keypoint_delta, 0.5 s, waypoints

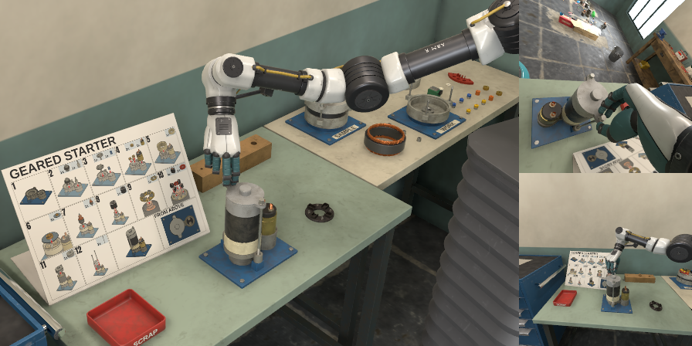R -23 901 1330, 0 100 0, 11 0 -99, 15, tips 15 32 124, 24 61 125, 6 62 125, -10 40 66, -21 39 60. Base. Camera 1107, 3 56 83, 100 -5 0

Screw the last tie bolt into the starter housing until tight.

R500499499500500490497500511t500506500i500496500m500494500r500500500l501500500 B500500500
